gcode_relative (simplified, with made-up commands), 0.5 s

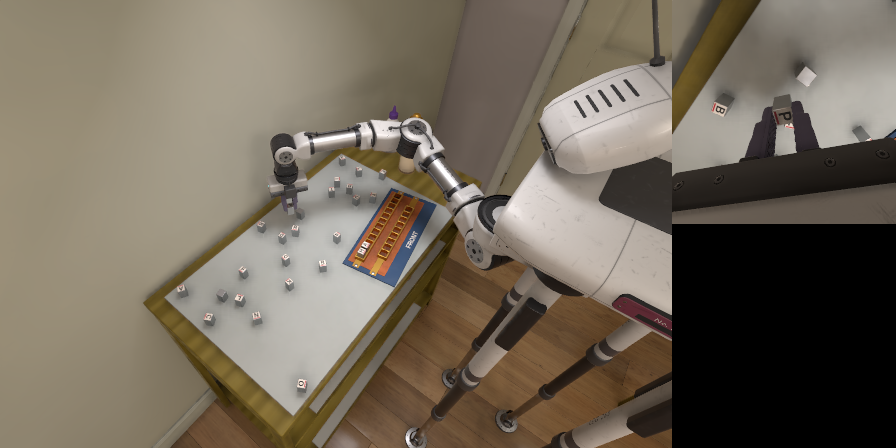R 807 135 99, 1 0 -100, -55 -84 -1, 19. Base. Camera 191 680 967, 40 -51 -76, -78 -63 1

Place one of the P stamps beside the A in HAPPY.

G91 G1 X-75.4 Y-25.1 Z3.1 A-0.3 B0.1 C40.3 S0.5
